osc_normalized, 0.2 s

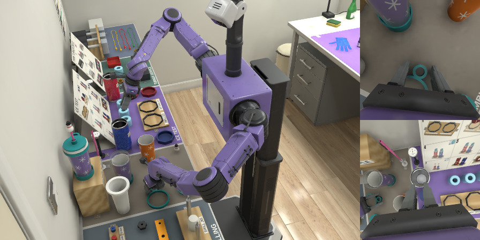R 487 -246 1065, 42 -1 -91, 0 -100 1, 20. L 442 65 818, 13 -40 -91, -95 -31 0, 55. Base. Camera 547 1139 2019, -18 -77 -62, -96 27 -6

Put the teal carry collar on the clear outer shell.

[0.000, 0.000, 0.000, 0.000, 0.000, 0.000, 0.57, 0.000, 0.000, 0.000, 0.000, 0.000, 0.000, 0.68, 0.000, 0.000, 0.000]
